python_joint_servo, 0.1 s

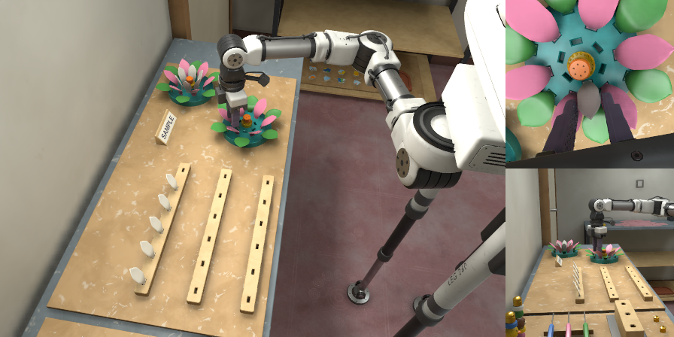R joints 78 92 -86 101 92 -94 -6, 694 -238 871, -1 -2 -100, -49 87 -1, 30. Torso joints 572. Base. Camera 534 580 1652, 7 -63 -77, -99 -16 4
arm.servo_j([1.354, 1.613, -1.500, 1.757, 1.614, -1.647, -0.109])
arm.gripper.move(0.030)
torso.move(0.572)
base.move(0.000, 0.000, 0.000)

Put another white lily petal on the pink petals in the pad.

arm.servo_j([1.353, 1.616, -1.496, 1.756, 1.617, -1.650, -0.109])
arm.gripper.move(0.040)
